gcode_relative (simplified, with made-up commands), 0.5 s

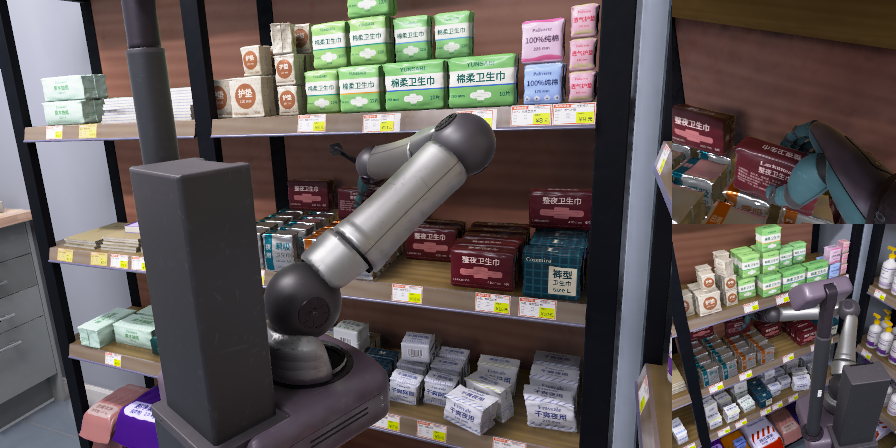R 577 387 1046, 16 60 -79, 89 26 37, 58, tips 15 10 125, 21 84 126, 4 83 126, -13 84 122, -28 85 109. Base. Camera -391 -607 1330, 64 73 -25, 74 -67 -7

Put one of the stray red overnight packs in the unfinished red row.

G91 G1 X0.0 Y0.0 Z0.0 A0.0 B0.0 C0.0 S33.5
M100 (thumb) 0.1 13.2 0.0
M100 (index) -0.1 -13.1 0.0
M100 (middle) 0.2 -13.9 0.1
M100 (ring) 0.1 -9.7 0.1
M100 (little) 0.0 -10.1 0.0
